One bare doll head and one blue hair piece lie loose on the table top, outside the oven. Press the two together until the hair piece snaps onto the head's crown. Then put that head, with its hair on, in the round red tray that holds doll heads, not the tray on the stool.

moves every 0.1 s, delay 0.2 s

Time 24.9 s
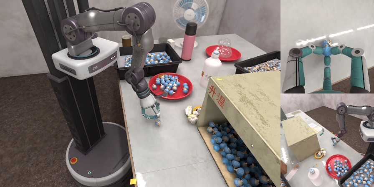C539 R519653389542588477450502413018t500483610i513508610m487507611e501546399

R500505498496500493500
R500505498496500493500
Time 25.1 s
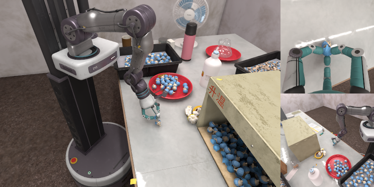C539 R519654389545586476450502413018t500483610i513508610m487507611e501548399

R499504498497500494500
R500503498498500496500
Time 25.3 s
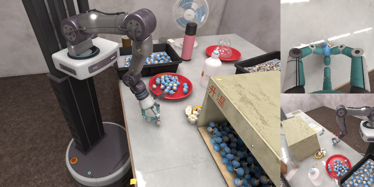C539 R520655388550583473450502413018t500483610i513508610m487507611e502552399

R500504499
R500505500500500499500
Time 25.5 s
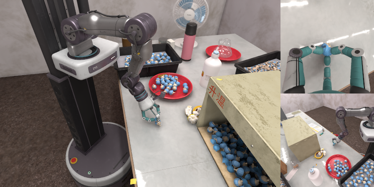C539 R520656388553580472450502413018t500483610i513508610m487507611e502554398

R500505500
hold
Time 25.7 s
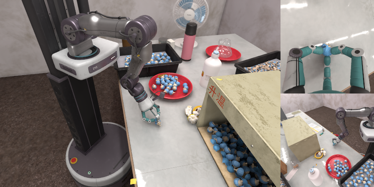C539 R520657388553580471450502413018t500483610i513508610m487507611e502555398

hold
R499500500
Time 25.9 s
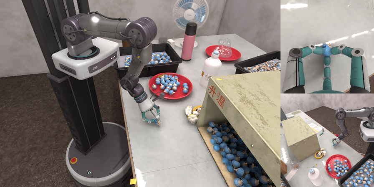C539 R520658388554579471450502413018t500483610i513508610m487507611e502556398

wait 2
R498500499
R498501499
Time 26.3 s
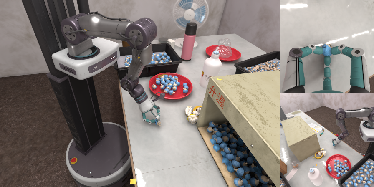C539 R520658388554579471450502413018t500483610i513508610m487507611e502556399

R498502499t500502499i499498500
R499502500i499499500m501499499
Rt500501500i500499500m501500500
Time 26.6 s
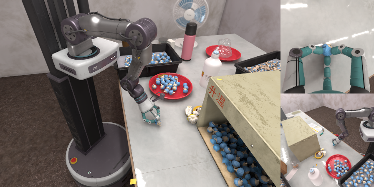C539 R520658388554579471450502413018t500483610i513508610m487507611e502557398

Rt500499500i501501500m499501500
Rt500496500i503502500m497502500
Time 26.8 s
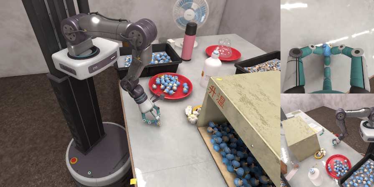C539 R520659388554579471450502413017t500484610i513508611m487507611e502557398

Rt500494500i505503500m495503500
Rt500496500m495503500
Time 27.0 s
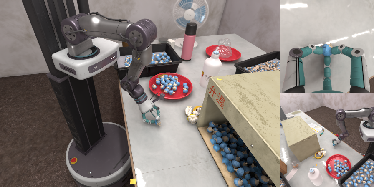C539 R520659388554579471450502413019t500483611i514508611m487508611e502557398

hold
Ri502501500
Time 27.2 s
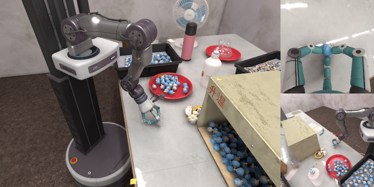C539 R520659388554579471450502413027t500479611i517510611m483510611e502557398

hold
R497497500500499502500
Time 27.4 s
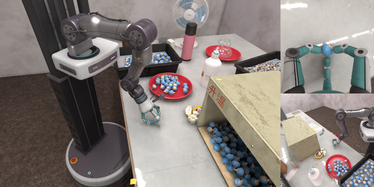C539 R520659388554579471450502413029t500478611i518511611m482511611e502557398

R497495500501498505500
R498494500503495512500
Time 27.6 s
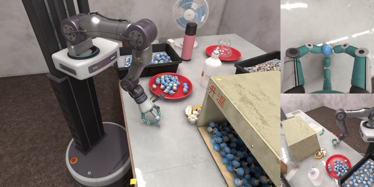C539 R520658388553580472451502413030t500478611i519511611m481511611e502557398

R500494499504492518500
R501494498506490522500
